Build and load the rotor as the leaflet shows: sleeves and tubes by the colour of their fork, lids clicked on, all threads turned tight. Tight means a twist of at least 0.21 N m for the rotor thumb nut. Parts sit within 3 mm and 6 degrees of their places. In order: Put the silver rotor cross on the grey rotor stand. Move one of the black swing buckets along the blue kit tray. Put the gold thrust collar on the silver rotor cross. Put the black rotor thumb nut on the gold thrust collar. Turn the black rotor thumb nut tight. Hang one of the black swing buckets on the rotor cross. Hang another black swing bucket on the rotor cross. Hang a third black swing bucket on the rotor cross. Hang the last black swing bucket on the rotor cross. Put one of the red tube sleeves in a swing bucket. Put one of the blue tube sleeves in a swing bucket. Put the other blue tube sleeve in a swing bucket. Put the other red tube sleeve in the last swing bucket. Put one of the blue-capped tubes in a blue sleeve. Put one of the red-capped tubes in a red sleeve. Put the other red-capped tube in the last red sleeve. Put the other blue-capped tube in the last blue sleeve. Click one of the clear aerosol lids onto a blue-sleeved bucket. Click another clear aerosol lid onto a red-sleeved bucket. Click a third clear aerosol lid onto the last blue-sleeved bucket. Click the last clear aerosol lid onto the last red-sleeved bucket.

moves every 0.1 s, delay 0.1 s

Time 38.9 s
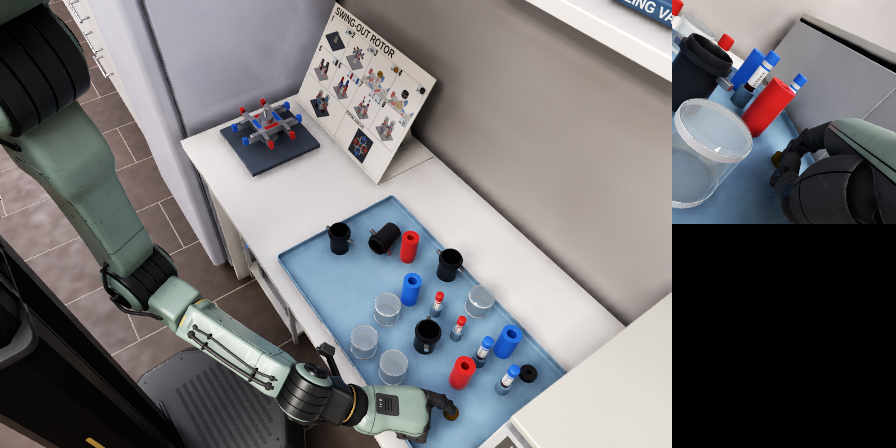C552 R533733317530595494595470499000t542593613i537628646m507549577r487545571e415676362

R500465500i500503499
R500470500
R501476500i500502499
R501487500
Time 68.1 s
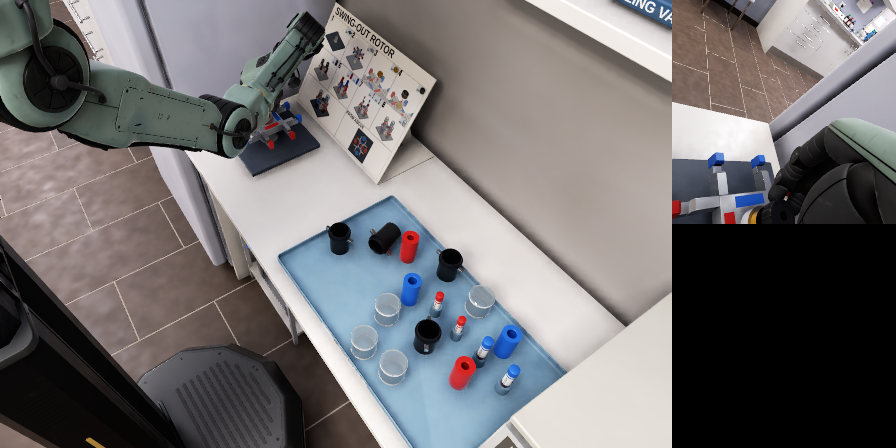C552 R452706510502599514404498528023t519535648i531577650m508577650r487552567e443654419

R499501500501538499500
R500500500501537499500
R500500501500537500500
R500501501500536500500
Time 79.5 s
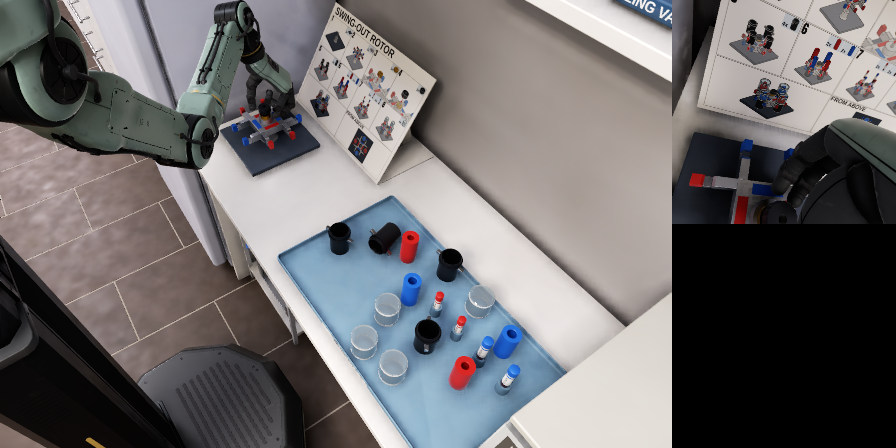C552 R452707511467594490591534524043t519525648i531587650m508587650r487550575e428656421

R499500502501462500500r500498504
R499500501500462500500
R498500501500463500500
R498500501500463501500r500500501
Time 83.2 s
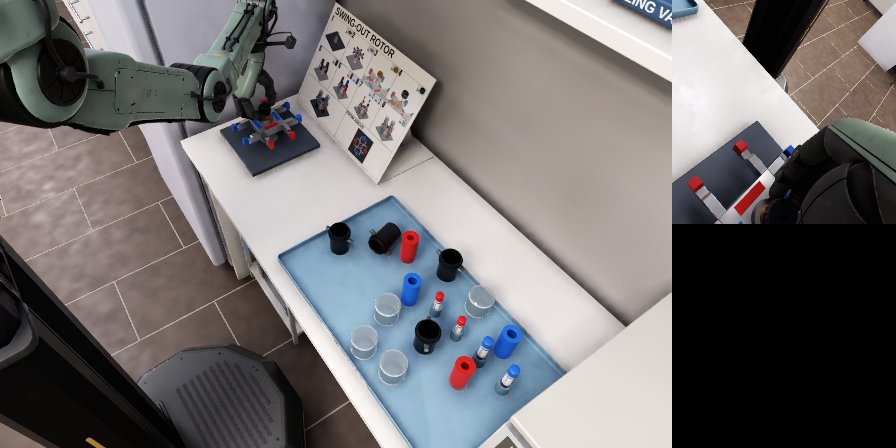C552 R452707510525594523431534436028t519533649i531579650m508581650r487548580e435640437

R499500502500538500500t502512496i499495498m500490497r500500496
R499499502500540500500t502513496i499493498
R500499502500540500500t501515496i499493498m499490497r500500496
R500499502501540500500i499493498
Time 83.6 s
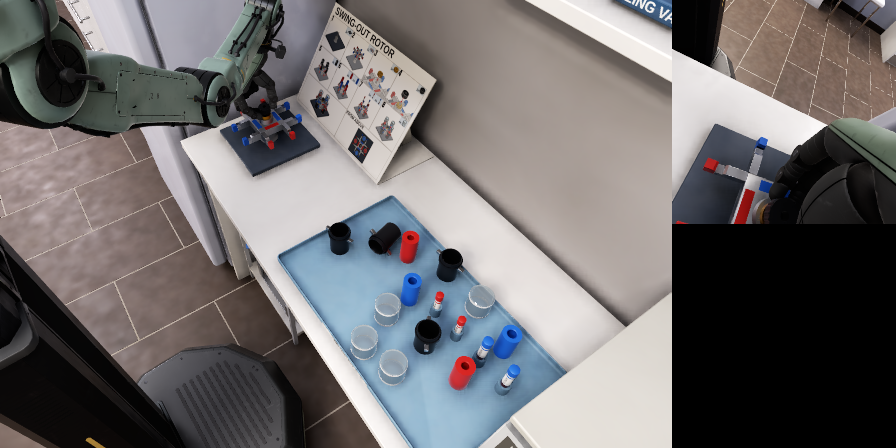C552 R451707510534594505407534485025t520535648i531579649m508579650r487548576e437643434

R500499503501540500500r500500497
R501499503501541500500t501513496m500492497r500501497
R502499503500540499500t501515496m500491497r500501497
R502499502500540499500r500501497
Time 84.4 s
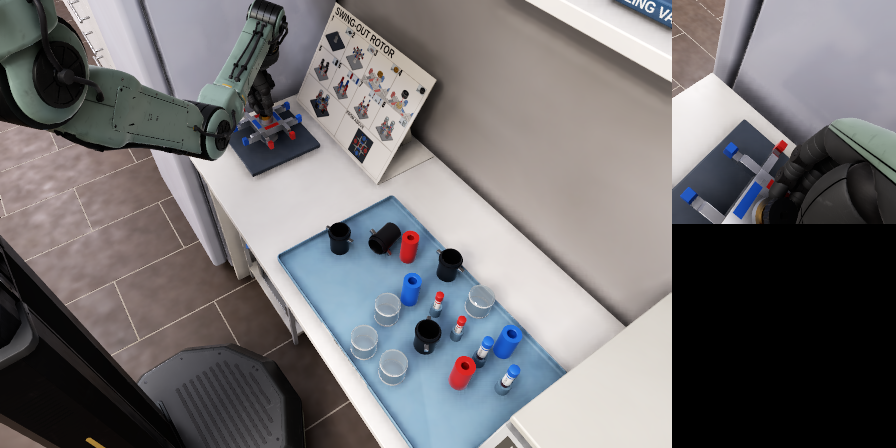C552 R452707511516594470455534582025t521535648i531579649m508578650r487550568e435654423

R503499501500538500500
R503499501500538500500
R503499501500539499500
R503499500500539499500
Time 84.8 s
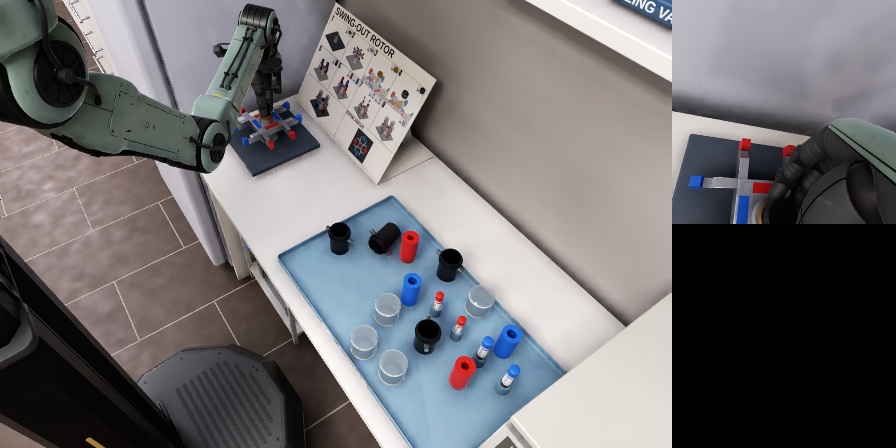C552 R452707511496594466509534594024t521534648i531578649m508578650r486552567e432657419

R503499500500538500500
R503499499499538500500
R503499499499538499500
R503499499499538499500
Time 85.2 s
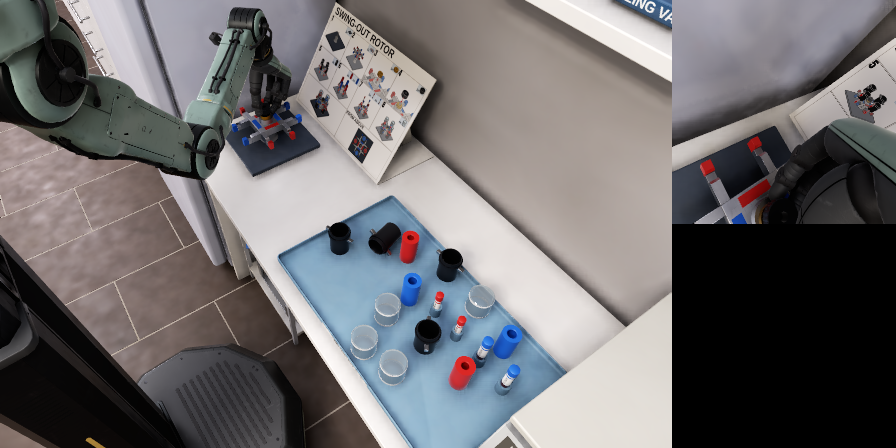C552 R452707511480594473554534577025t521534648i531578649m508578650r486552567e430658418

R503499498499538500500
R502499498499538500500
R502499498499538500500t499516495m500493497
R502499498499538500500
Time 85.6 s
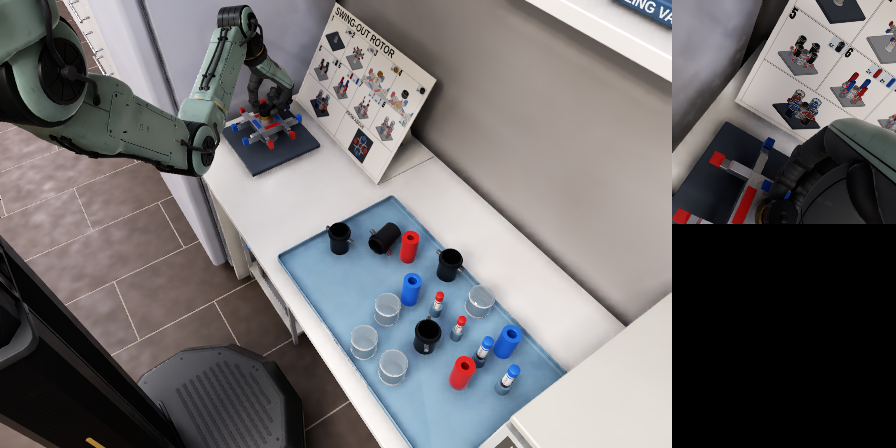C552 R452707511467594491590534527025t520534648i531578649m508578650r486552567e427657421

R501499497499538500500
R501498497499538500500
R501498497499538500500
R500499497499538500500
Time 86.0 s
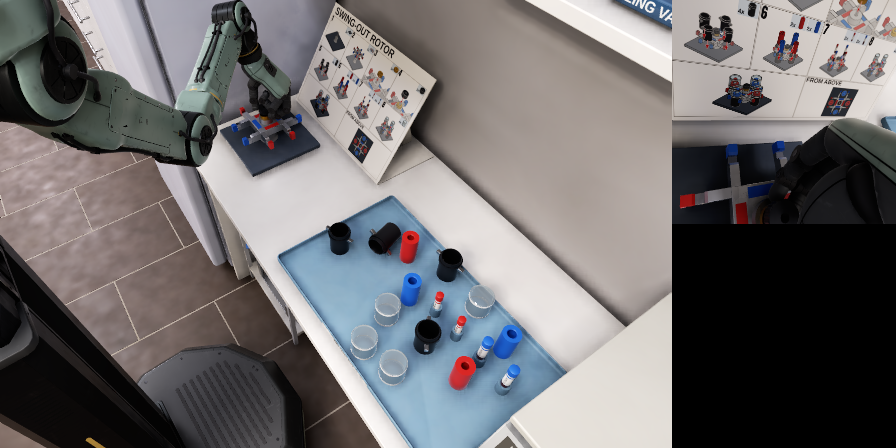C552 R452707511468594511590534473025t518534648i531577649m508578650r486552567e427653425

R500498497499525501500t503517496i499495499
R501498498499509501500
hold
hold
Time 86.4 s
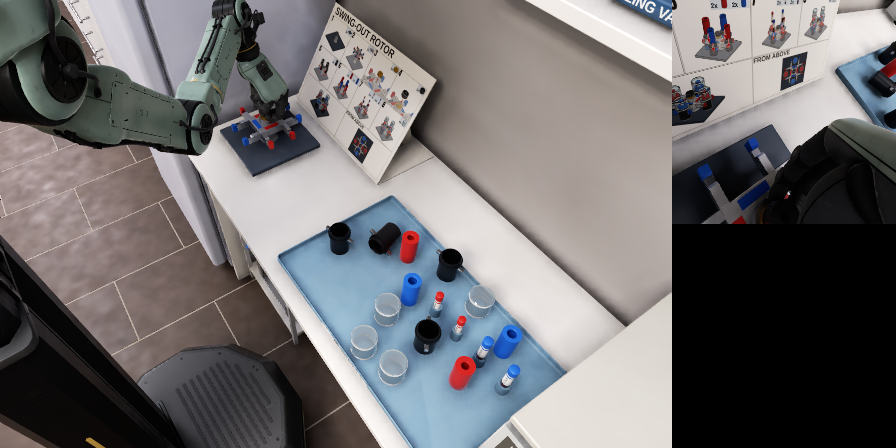C552 R452707511472594520578534447025t518534648i531577649m508578650r486552567e427652427

hold
R500500500500500500500
hold
hold
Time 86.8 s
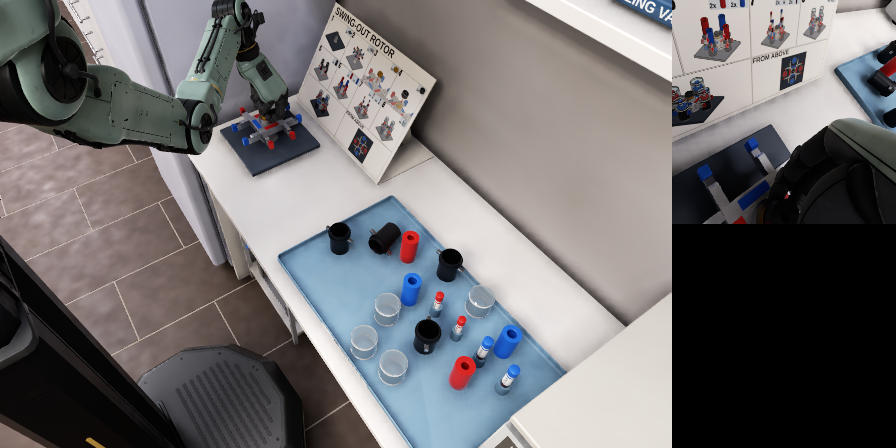C552 R452707511472594520578534447025t518534648i531577649m508579650r486552567e427651428

hold
R501499499t503514497i499495499m500493498
R501499499499499501500t501506498i500498499m500497499
R501499499t500500499i500501500m500501500
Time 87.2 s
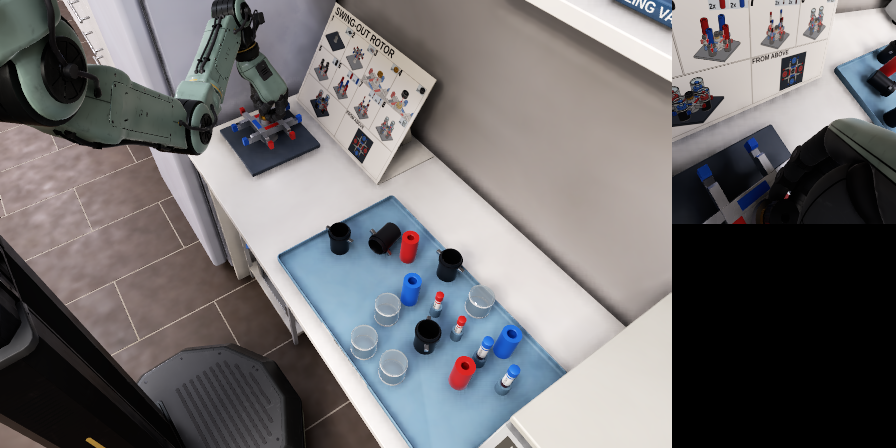C552 R452707511472594520578534447025t518534648i531578650m508579650r486552567e427651428

R501499499499496501500t500499500
R501499500500483500500i500501500m500501500
R501499501500469500500i500501500m500501500
R501500501499463500500t500499500i500503500m500502500
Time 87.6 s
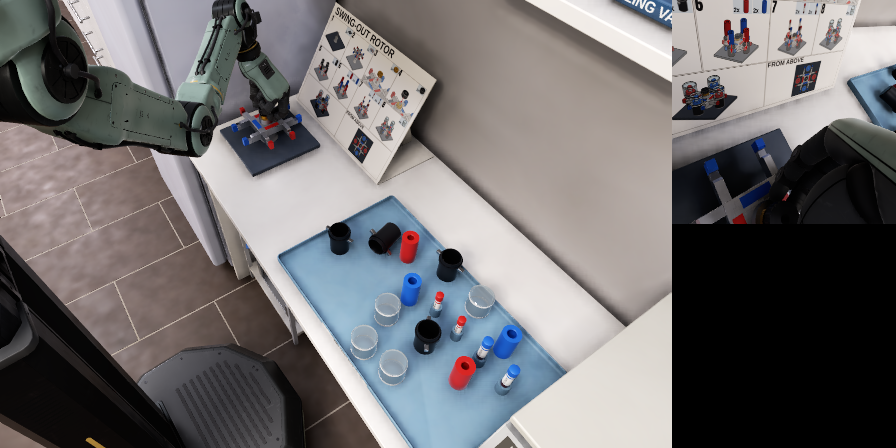C552 R452707511469594514586534462029t518531649i531579649m508580650r486552567e427652427

R501500501500462500500t500495499i500506500m500506499r500499502
R500501501500462500500t500494500i500506501m500506500r501497507
R499501501500462500500i500504500r501497508
R499500502500462500500t501498500i500502500r500498508
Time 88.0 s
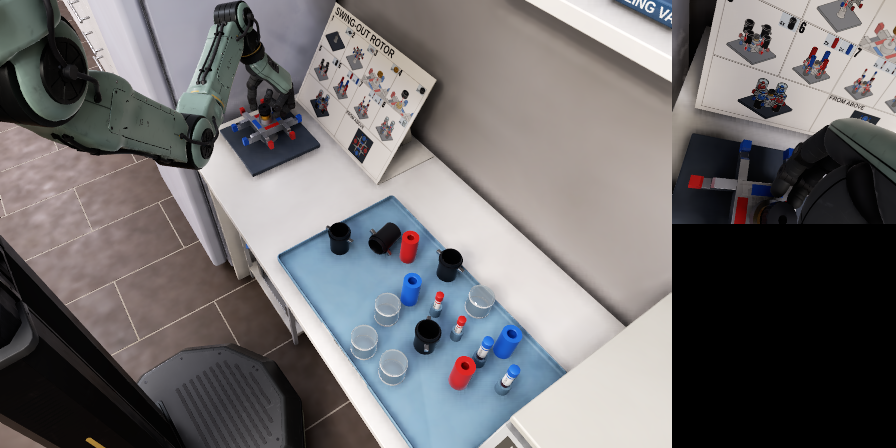C552 R452707511467594491591534523042t519525649i531585650m508587650r487549574e428656421

R499499502500462500500t501500500r500499505
R498500501500462501500r500500503
R498501501501462501500r500500502
R498500501501462500500
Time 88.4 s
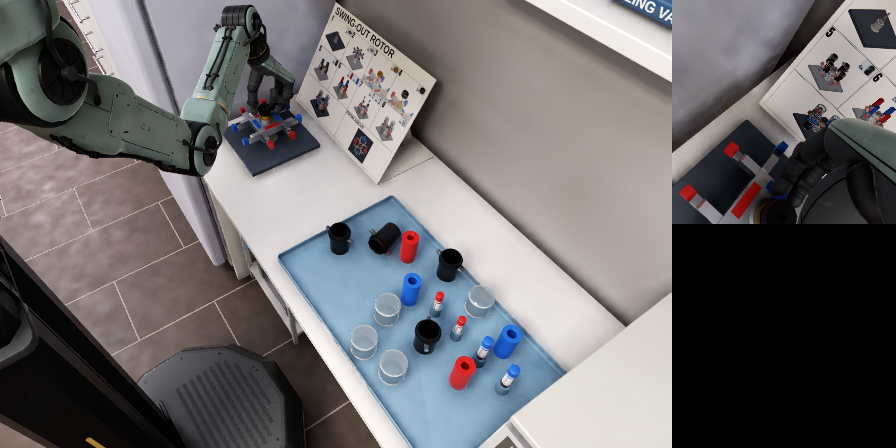C552 R452707511477594474563534570042t519525648i531586650m508587650r487548579e429658419

R499500501500462500500
R498500501500462500500
R498500501500462500500
R498500500500462501500
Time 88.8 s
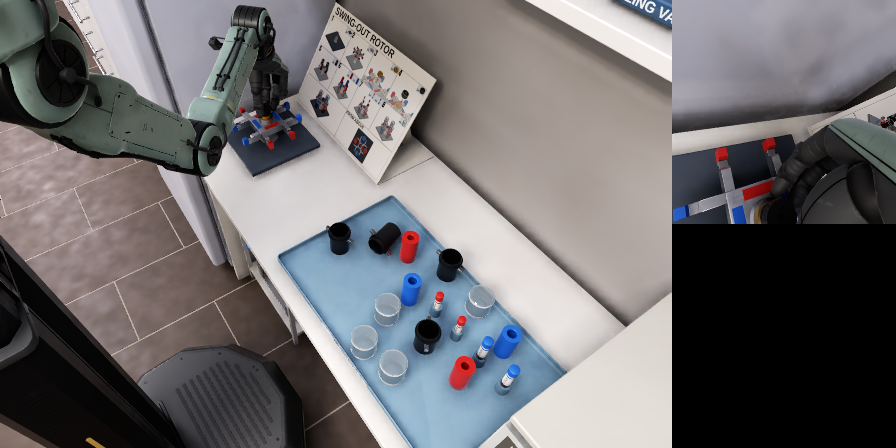C552 R452707511496594466513534593042t519525649i531586650m508587650r486548580e432656420

R498500499500463501500
R498499499500463500500
R498500499500462500500
R498500499500462501500
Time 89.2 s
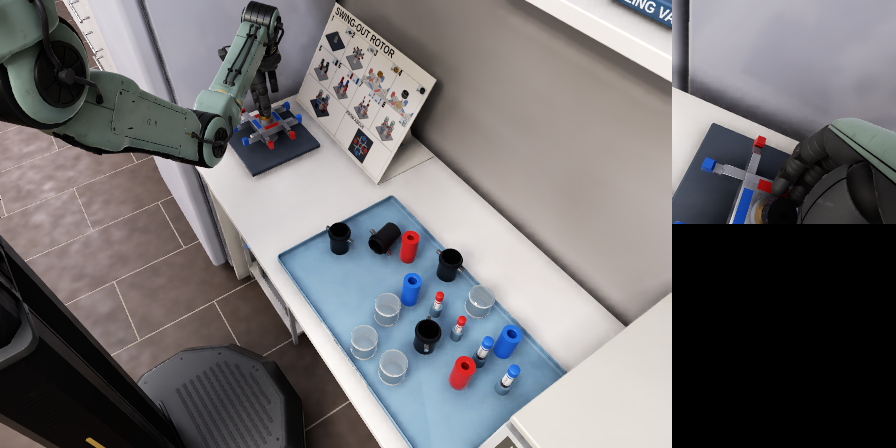C552 R452707511513594468466535587042t519525649i531586650m508587650r486548580e434654422

R498499499500462501500
R499499498500461500500
R499500498500461500500
R499500498500460500500
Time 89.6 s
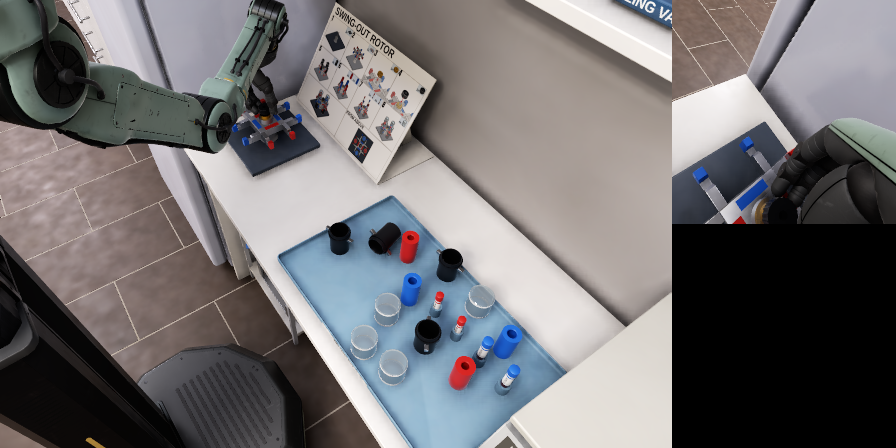C552 R452707511530594483418534546042t519525649i531586650m508587650r486548580e436648429

R499500497500459500500
R500500497500460500500
R500500498500460500500
R500499498500460500500
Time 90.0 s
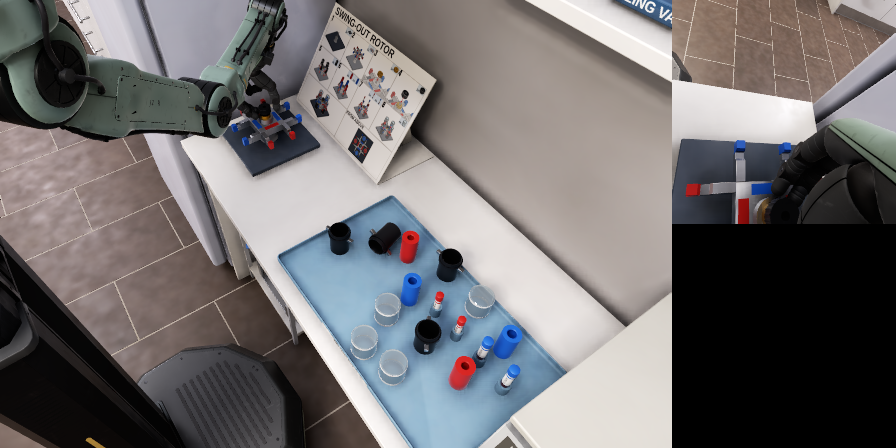C552 R452707510534594505407535490042t519525649i531586650m508587650r486548580e436644434

R500499498499461500500
R502499498499461500500
R502500498500461500500
R501500498500473500500
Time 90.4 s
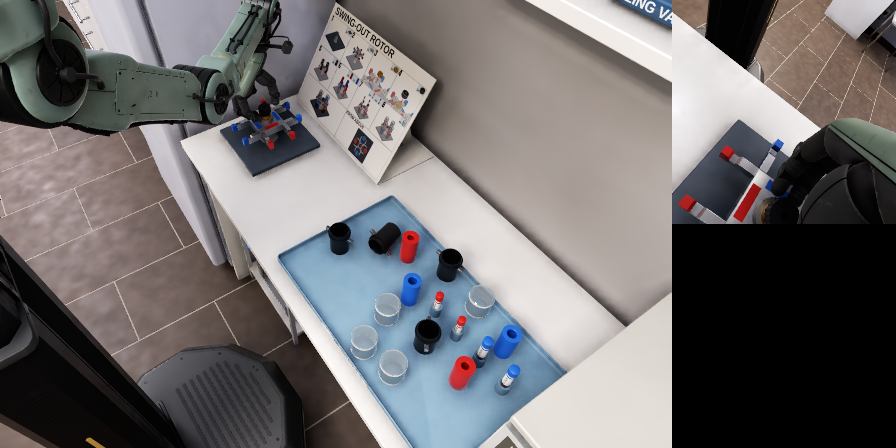C552 R452707510525594523430534438042t519525649i531586650m508587650r486548580e435641437

R500500499499489500500
R500500500
hold
Rm500499500
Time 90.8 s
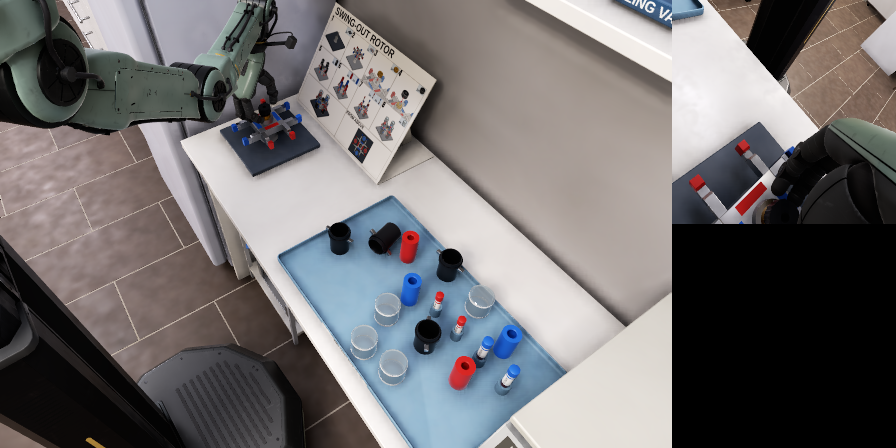C552 R452707510523594525436534431042t519525649i531586650m508587650r486548580e434640437

Rt500504500i500496500m500496500
R500500500501501500500t500505500m500495500
Ri500495500m500495500
Rt500504500i500496500m500495500
Rt500503500i500496500m500495500
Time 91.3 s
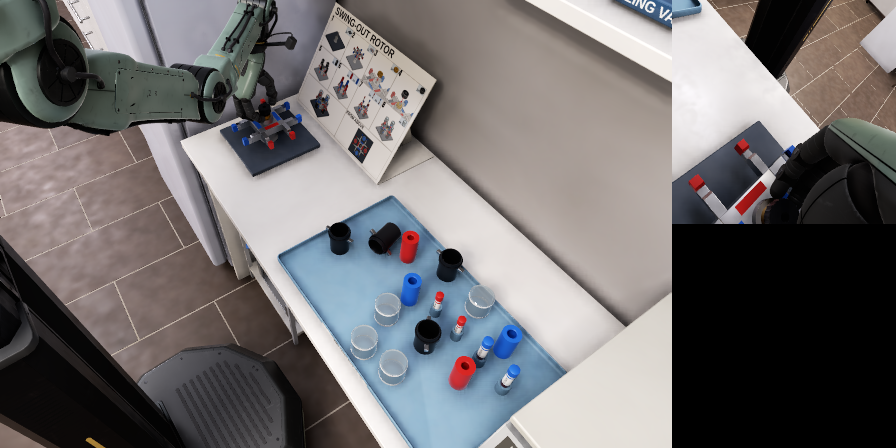C552 R452707510523594525436534432033t520530648i531582650m508582650r486548580e434641437

R500499500500501500500t500504500i500495500m500500499
Rt500504500i499500500
R501500500500501500500t500503499i499498499m500496498
R500500501500513500500t500508498i499495499m500492499r500500497
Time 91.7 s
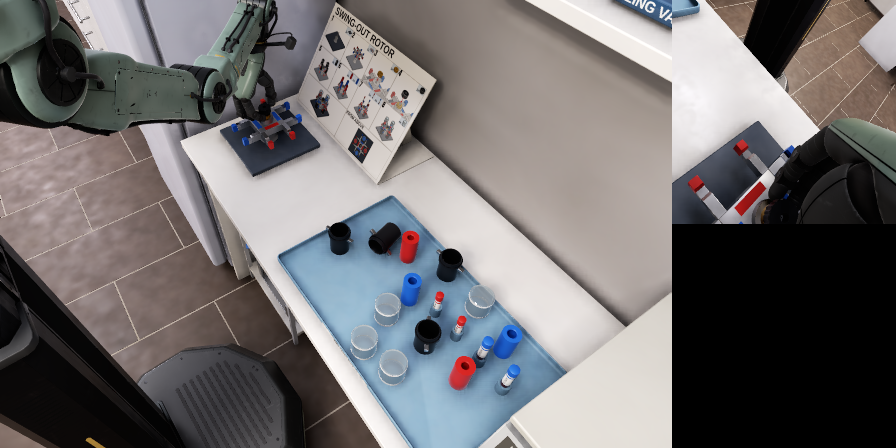C552 R452707510523594525435534432029t520532649i531579650m508581650r486548580e434641437

R499499502500529500500t501510497i499493498m500491498r500500496
R499499502500537500500t501512497i499493498
R499499503500539500500t502513497i499492498m500491497r500500497
R500499503500540500500t502515496m499490497r500500497
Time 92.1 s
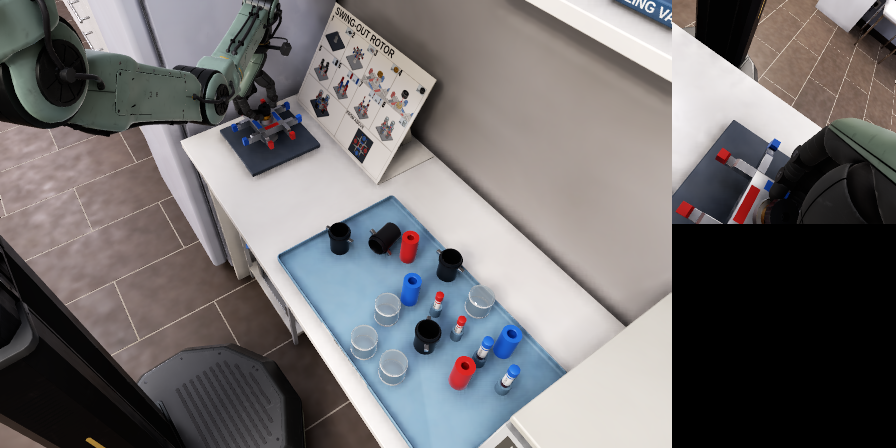C552 R452707510532594512412534466025t519534648i531578650m508579650r486548576e436642435

R500499503501540500500i499492498r500500497
R500499503501540500500t501514496r500501497
R501499503501541500500r500501497
R501499503500541500500
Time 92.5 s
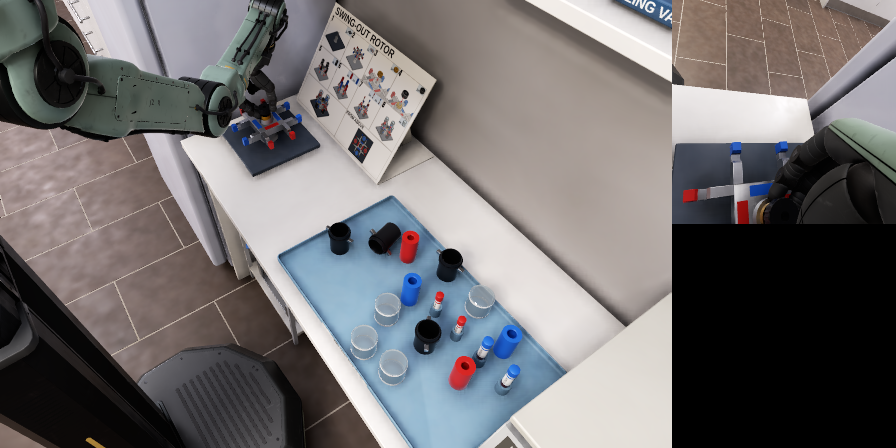C552 R451707510533594491409534524025t520535648i531579650m507579650r486549572e437647430

R502499503500540500500r500501497
R502499503501539499500
R502499502501539499500
R503499502500538499500r500502499
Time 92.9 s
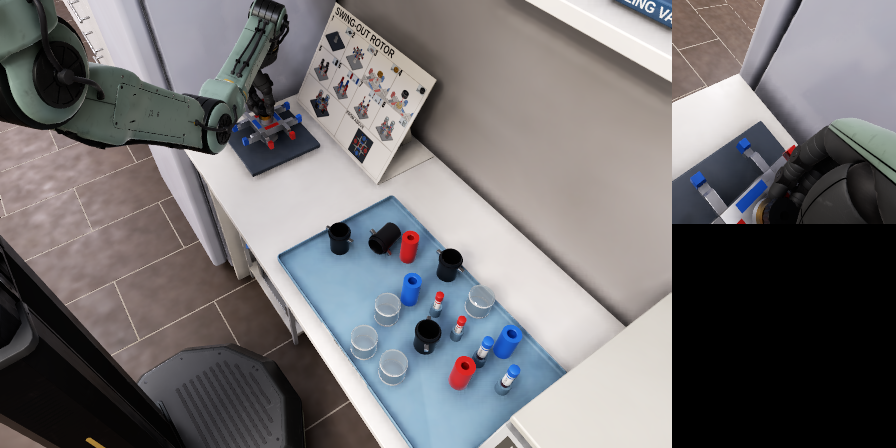C552 R451708511522594474440534572024t520534648i531578650m507578650r486550568e435652425

R503499502500538500500
R503499501500538500500
R503499501500538499500
R503499501500538499500
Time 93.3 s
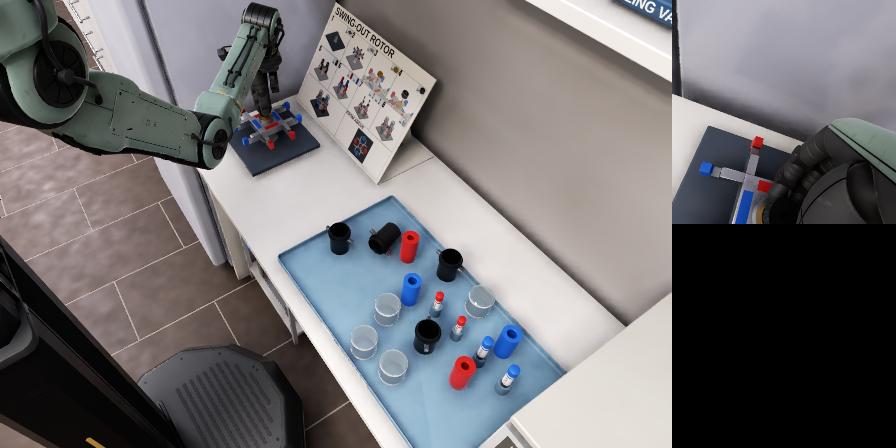C552 R452708511503594466491534593024t520534648i531578650m507578650r486552568e433656420

R503499500500538499500
R504499500500538499500
R504499499500538499500
R503498499499538500500
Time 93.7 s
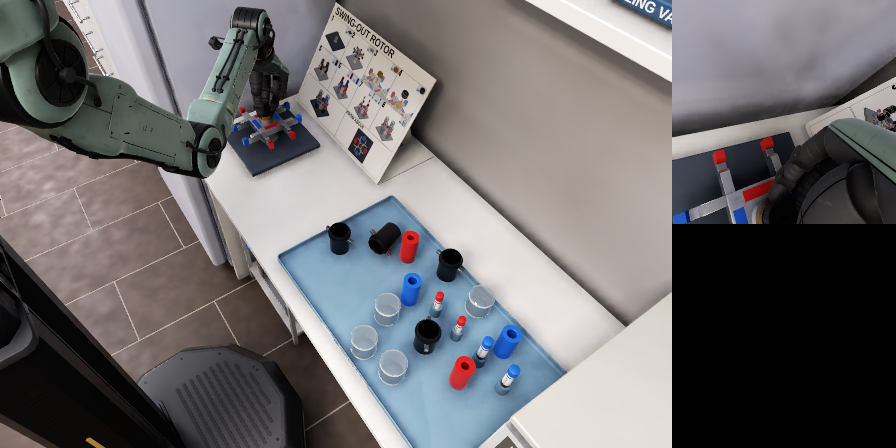C552 R452708511486594469538534586024t520534648i531578650m507577650r486552568e431658419

R503498499499538500500
R503499498499538499500
R503498498499538499500
R502498498499539500500t500516496m501494497
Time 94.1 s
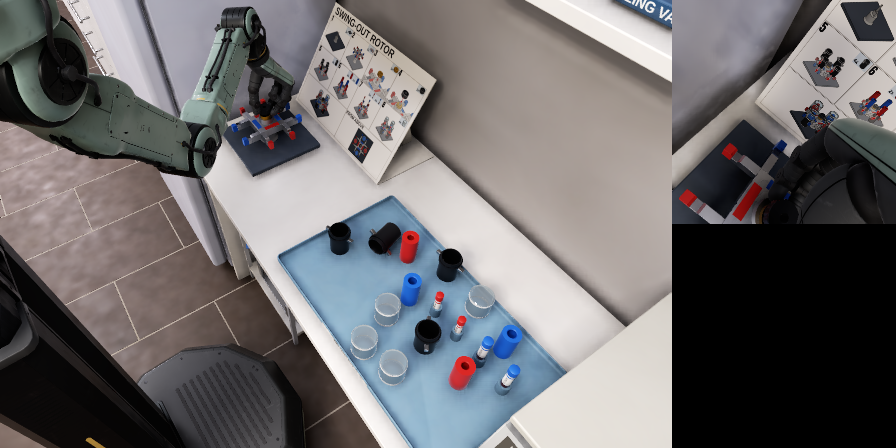C552 R452708511470594484583534544024t520533648i531577650m507577650r486552568e428657420

R502498497500539500500
R502499497499538500500
R501499497499538500500
R501498497499538500500
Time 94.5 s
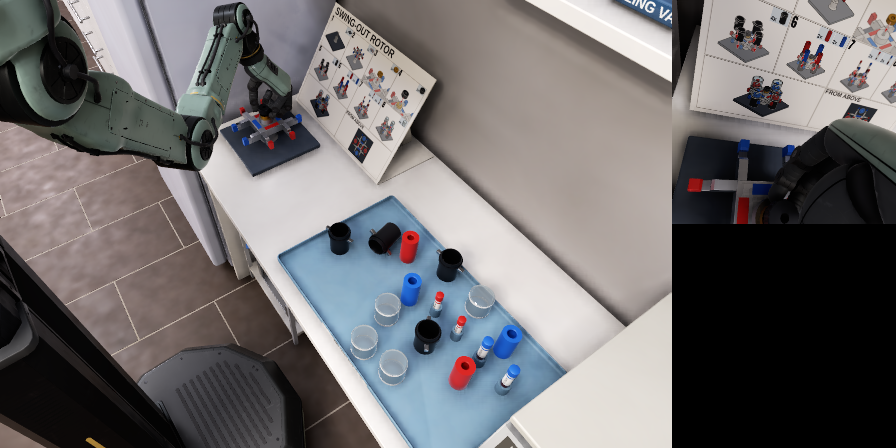C552 R452708511466594504593535490025t517533648i531577650m509578650r486552568e427655424

R500499497499538500500t504516496m499492497
R500499497499529500500
R501498498499514500500
hold
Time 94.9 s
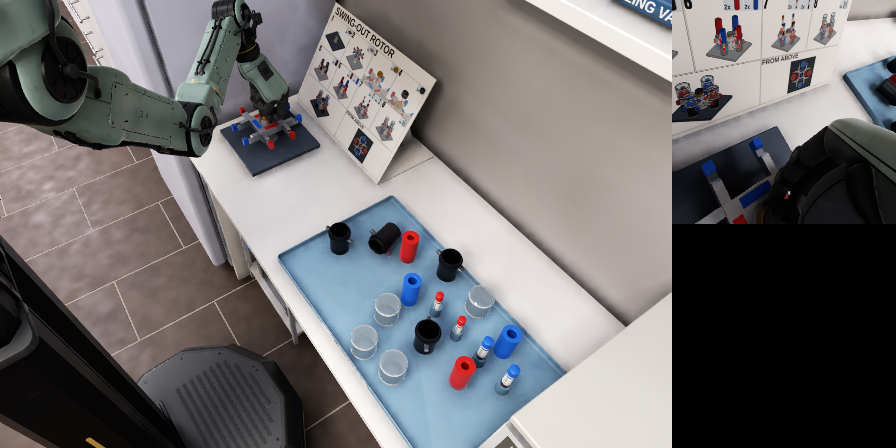C552 R452708511472594520578534448025t517534648i531577650m508578650r486552568e427652427

Rt505516496
hold
R500500499500500500500
hold
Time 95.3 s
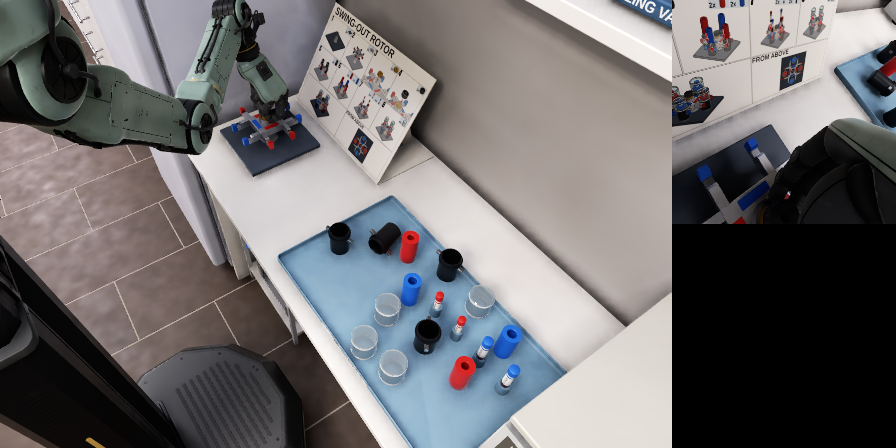C552 R452708511472594520577534447025t518534648i531577650m508578650r486552568e427652427

hold
R501499500
R500500500500500500500
hold
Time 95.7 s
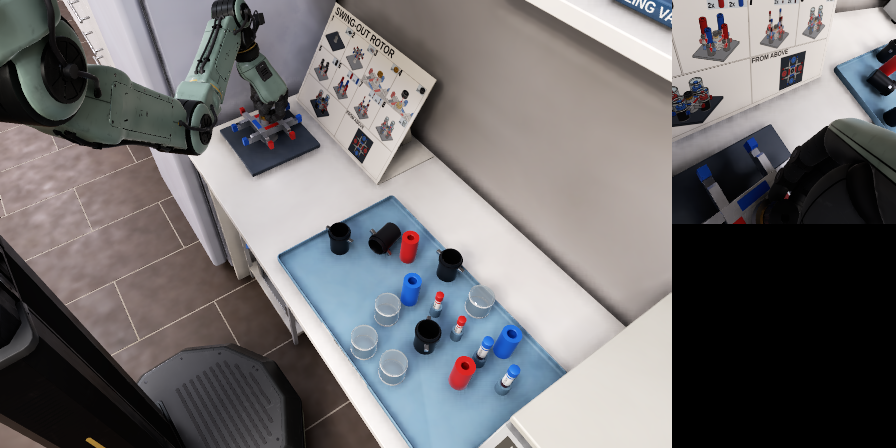C552 R452708511473594520577534446024t518534648i531577650m508578650r486552568e427652427

hold
hold
R501499500499499501500t504511497i499495498m500495498
R501498499499498501500t501503500i500499500m500498500
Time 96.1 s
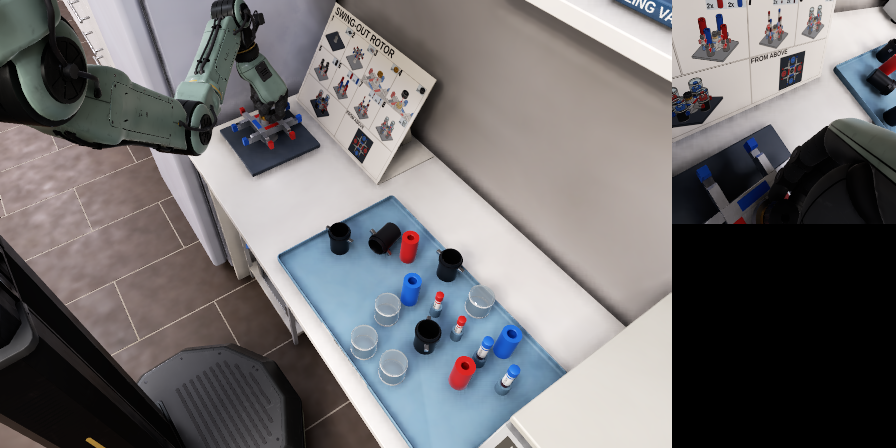C552 R452708511473594521577534446024t518534648i531577650m508578650r486552568e427652427

R501498499499498501500t500499500i500501500m500501500
R501499499499496501500
R501499500500483500500i500501500
R501499501500469500500t500500499m500501500
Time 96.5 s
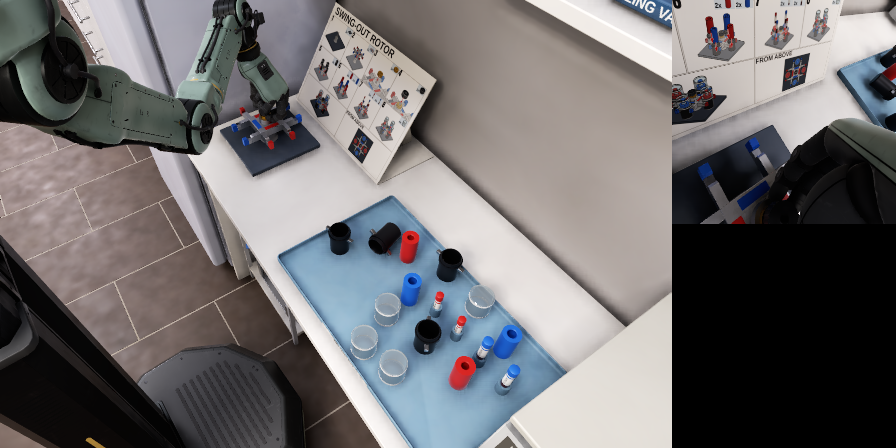C552 R452707511471594518581534452029t518531649i531579650m508580650r486552568e427651428

R501500501499464500500t500498500i500503500m500503500
R501500501500462500500t500494500i500507500m500508500r500498504
R500500502500462500500t500493500m500506500r500499506
R499501502500462500500t501496500r500499506
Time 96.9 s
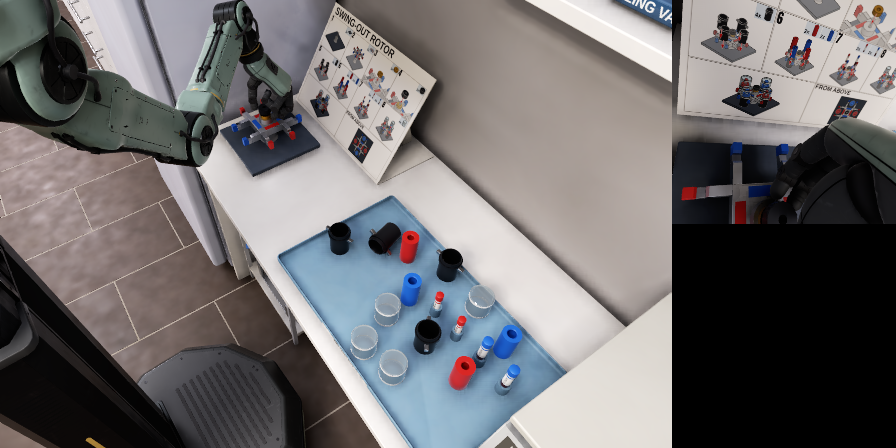C552 R452707511466594499594534502038t519527648i531584650m508585650r486551570e427655423

R499501502500462500500t501500500i500502500r500499506
R499500502501462500500r500498505
R499500501501462501500r500498504
R498500501500462501500r500499503
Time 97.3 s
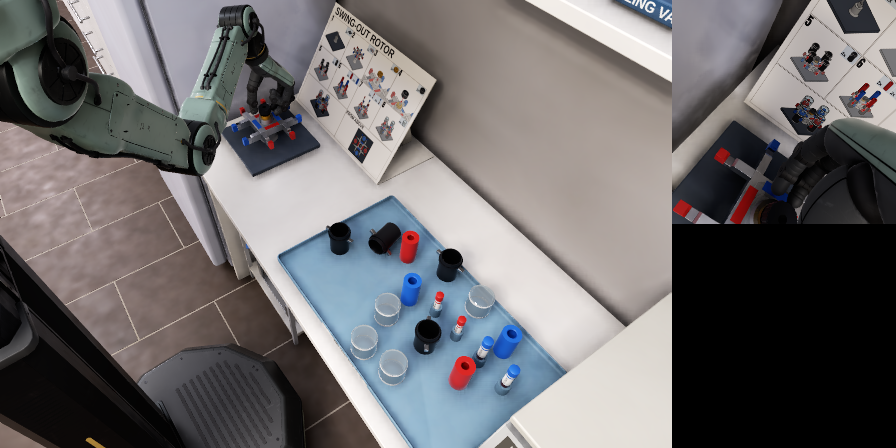C552 R452707511472594480577534554042t519525648i531587650m508587650r486549578e428657420

R498499501500462500500
R498500501500462500500
R498500501500462500500
R498500501501462500500
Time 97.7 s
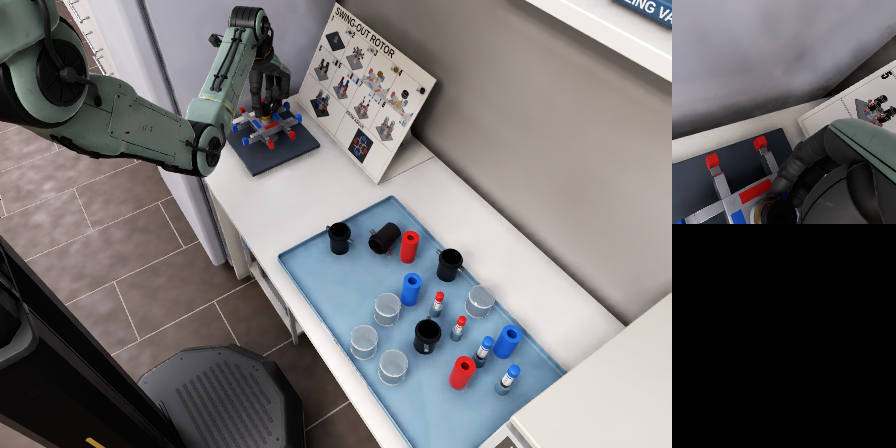C552 R452707511491594467527535590042t519525648i531587650m508587650r486548580e431657420

R498500499501462501500
R498500499500463501500
R498499500500462500500
R498500499500462500500
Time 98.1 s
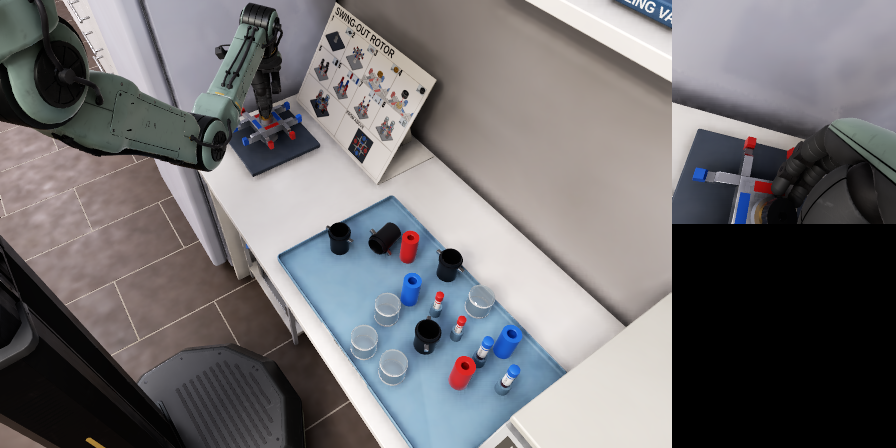C552 R452707511511594468472534590042t519525648i531587650m508587650r486548580e434654422

R498500498500462500500
R498499499500462500500
R499500498500461500500
R499500498500461500500
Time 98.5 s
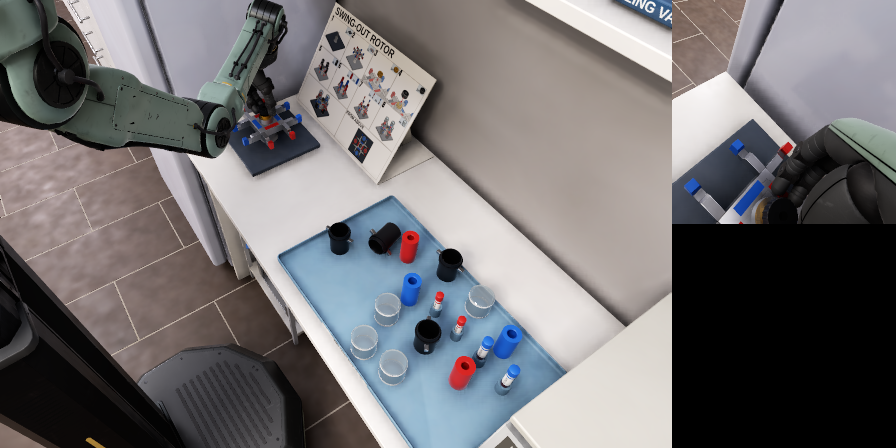C552 R452707511526594477431534564042t519525648i531587650m508587650r486548580e436651426

R499500498499461500500
R499499498499460501500
R500499497500459501500
R500500497500459500500
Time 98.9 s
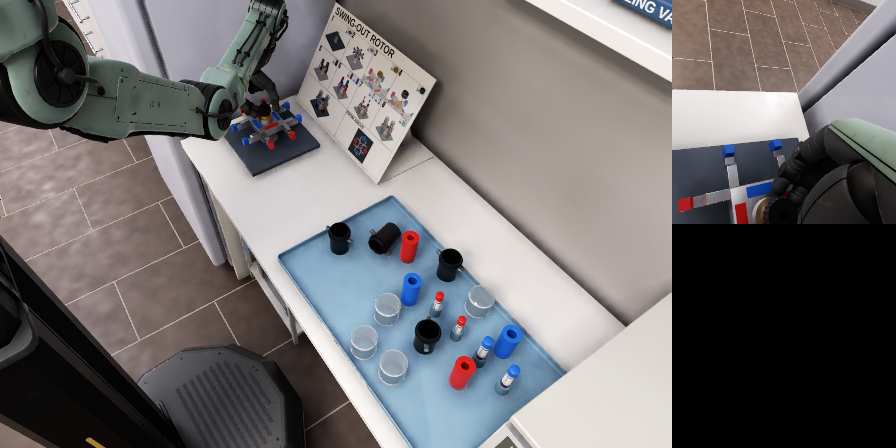C552 R452707510534594499406534504042t519525648i531587650m508587650r486548580e437645433

R500500498500460500500
R500500498500461500500
R502499498500461500500
R502500498499461500500
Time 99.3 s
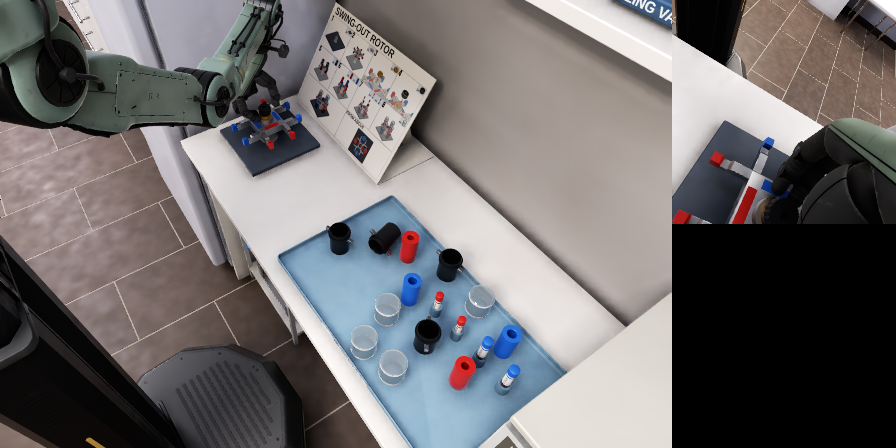C552 R452707510528594519421534449042t519525648i531587650m508587650r486548580e435641436

R501500499499473500500
R500499500500490500500
hold
R500500500500500499500
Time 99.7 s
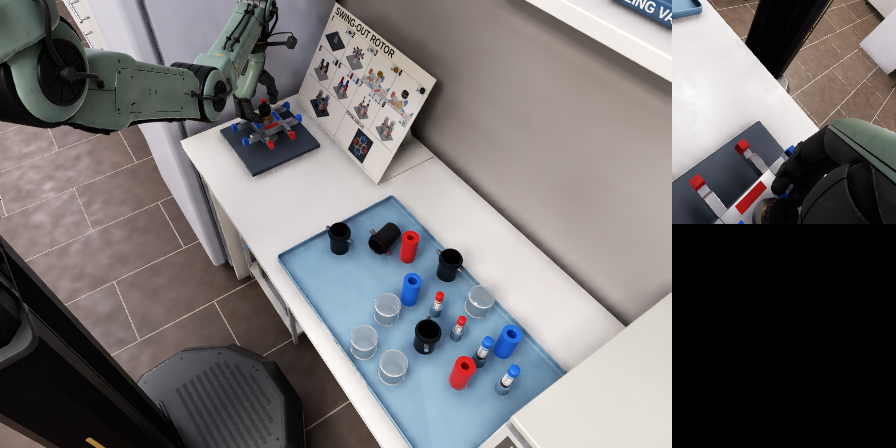C552 R452707510523594525436534431042t519525648i531587650m508587650r486548580e434640437

R500500500
Rm500499500
Rt500503500i500496500m500495500
Rt500504500m500495500
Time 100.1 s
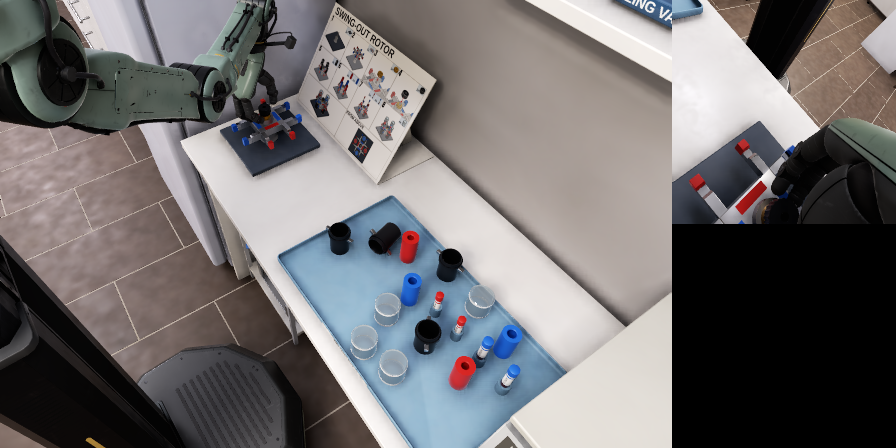C552 R452707510523594525436534431040t520526648i531586650m508585650r486548580e434640437

R500500500500501500500t500504500i500495500m501494499
Rt500503500i500495500m501494499
Rt500503500i500495500m500498500
Rt500503500i500495500m500501500
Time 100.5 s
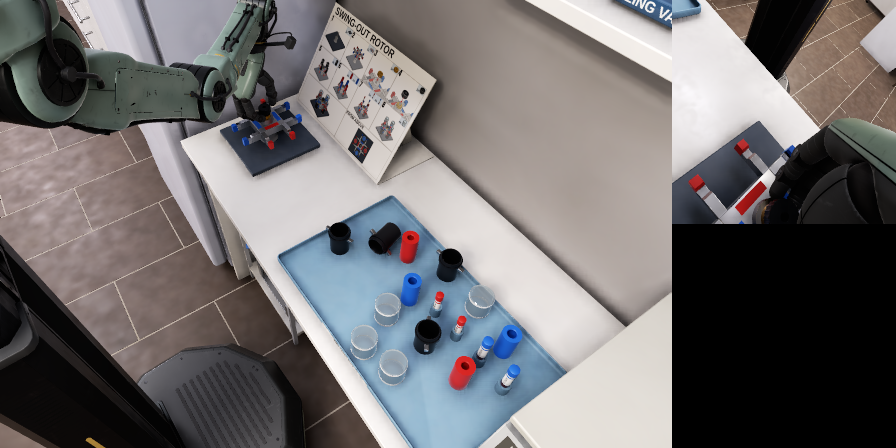C552 R451707510524594525436534432031t520530648i531580650m509580650r486548580e434640437

R501500500500501500500t500503500i499500500m500501500
Rt500504500
R500500501500513500500t500501500i500498500m500499500
R499500501500529500500t500504499i500494499m500496499r500500498
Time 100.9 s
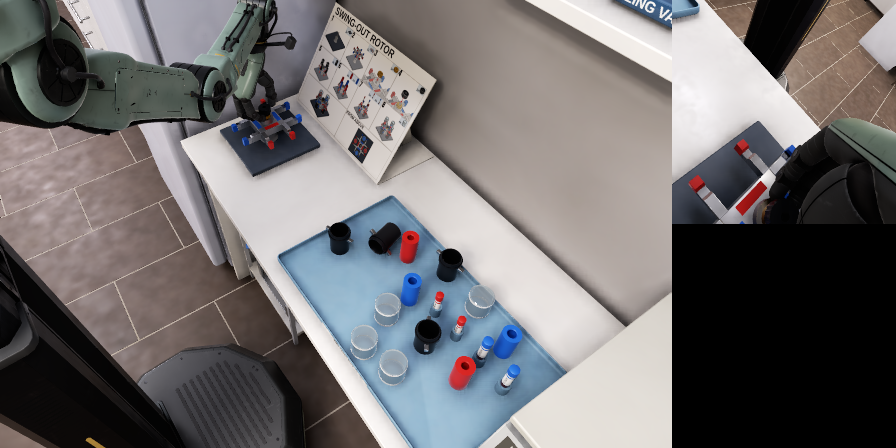C552 R452707510526594522430534438028t519533649i531580650m508582650r486548580e434640437

R499500502500537500500t501509498i499492498m499493498r500500496
R499499503501539500500t501512497i499492498m499492497
R499499503501540500500t501513497i499492498m499492497r500500496
R500499504501540500500t501514496i498491497m500491497r500500497
